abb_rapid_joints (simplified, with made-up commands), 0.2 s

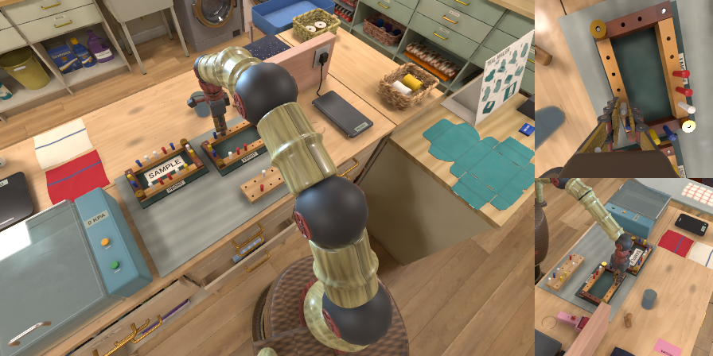R joints -16 41 21 60 0 58 97, 744 203 71, 0 0 -100, -99 -15 0, 15. Torso joints 246. Camera 44 179 841, 49 -12 -86, -22 -97 0
MoveAbsJ [-15.8,40.7,21.3,59.6,0.0,58.1,97.4], v10, fine, tool0;
g_MoveTo 14.5;
Set_torso [245.9];

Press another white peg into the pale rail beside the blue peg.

MoveAbsJ [-15.9,40.2,21.6,60.2,-0.2,57.4,97.5], v20, fine, tool0;
g_MoveTo 25.8;
